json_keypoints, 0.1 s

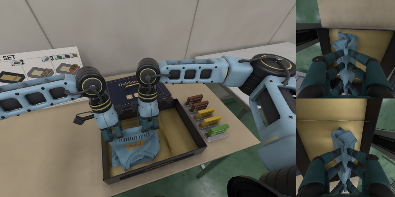R 369 -95 137, -21 8 -97, -98 0 21, 3, tips 18 -12 128, 19 8 127, -19 10 128, -19 -8 127. L 369 22 138, -21 -9 -97, 98 0 -21, 3, tips 19 10 128, 19 -9 127, -19 -8 128, -19 11 129. Base. Head -17 46. Camera 131 -24 554, 66 -21 -72, -30 -95 0
{"right": {"points": [394.0, -105.0, 253.6, 380.0, -94.9, 134.2, 357.1, -94.9, 139.2], "thumb": [18.3, -11.8, 128.2], "index": [18.6, 7.9, 127.5], "middle": [-18.6, 9.7, 128.0], "ring": [-18.6, -8.3, 127.3]}, "left": {"points": [395.0, 32.5, 254.5, 380.6, 22.0, 135.3, 358.2, 22.1, 140.2], "thumb": [19.0, 10.4, 128.0], "index": [18.6, -8.6, 127.4], "middle": [-18.6, -7.9, 128.2], "ring": [-18.6, 10.7, 128.6]}, "base": [0.0, 0.0, 0.000], "head": [-0.303, 0.805]}

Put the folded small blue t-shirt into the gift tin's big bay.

{"right": {"points": [408.4, -105.1, 239.4, 391.5, -94.8, 120.6, 372.1, -94.7, 125.0], "thumb": [19.0, 12.1, 114.4], "index": [18.6, -23.9, 104.2], "middle": [-18.6, -24.2, 103.1], "ring": [-18.6, 23.5, 104.2]}, "left": {"points": [410.0, 32.9, 240.0, 392.3, 22.0, 121.4, 372.8, 22.1, 126.0], "thumb": [18.8, -12.5, 115.1], "index": [18.6, 23.6, 104.2], "middle": [-18.6, 26.2, 102.7], "ring": [-18.6, -24.6, 102.7]}, "base": [0.0, -0.2, 0.000]}
